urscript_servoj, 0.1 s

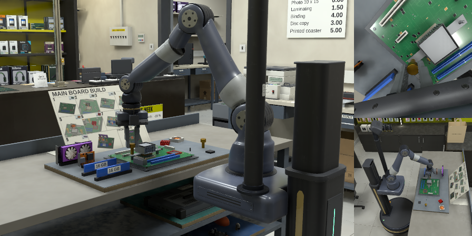R joints -17 37 88 0 55 -138, 495 138 93, 0 0 -100, -42 -91 0, 23. Torso joints 533. Base. Camera -766 1138 469, 71 -69 -17, -70 -72 0
servoj([-0.3050, 0.6544, 1.5308, 0.0045, 0.9556, -2.4026])
rq_move(203)
set_torso([0.533])
set_base([0.000, 0.000, 0.0000])

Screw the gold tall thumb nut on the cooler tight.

servoj([-0.3054, 0.6539, 1.5307, 0.0037, 0.9559, -1.9567])
rq_move(216)
set_base([0.000, 0.000, -0.0001])
